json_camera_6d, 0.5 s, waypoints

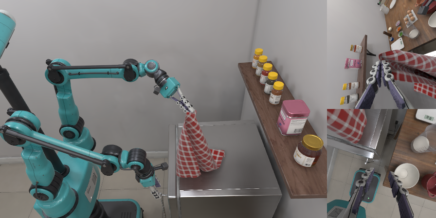R -26 362 1070, 29 68 67, 7 69 -72, 44. L 113 5 1025, 64 73 -23, -58 66 48, 2. Camera 2005, -9 -75 -65
{"right": {"position": [-0.026, 0.362, 1.070], "rotation": [0.956, -0.253, -0.152, 0.067, 0.687, -0.723], "gripper": 0.044}, "left": {"position": [0.113, 0.005, 1.025], "rotation": [-0.498, 0.173, -0.850, -0.583, 0.658, 0.476], "gripper": 0.002}}

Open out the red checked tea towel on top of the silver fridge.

{"right": {"position": [-0.027, 0.362, 1.070], "rotation": [0.956, -0.253, -0.152, 0.067, 0.688, -0.723], "gripper": 0.044}, "left": {"position": [0.113, 0.005, 1.025], "rotation": [-0.498, 0.173, -0.850, -0.584, 0.658, 0.476], "gripper": 0.001}}
